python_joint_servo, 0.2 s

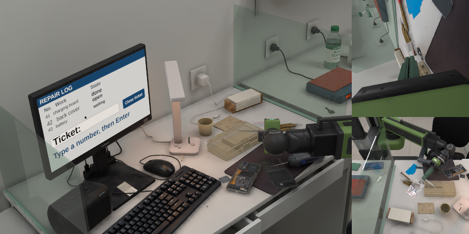R joints 36 52 -67 -98 4, 343 -506 44, -65 -65 -39, 28 27 -92, 1. Torso joints 404. Camera 1571 524 1010, -54 -68 -49, -76 65 -5
arm.servo_j([0.636, 0.052, -1.165, -1.712, 0.065])
arm.gripper.move(0.001)
torso.move(0.404)

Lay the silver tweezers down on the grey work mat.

arm.servo_j([0.637, 0.052, -1.162, -1.712, 0.062])
arm.gripper.move(0.003)
torso.move(0.412)
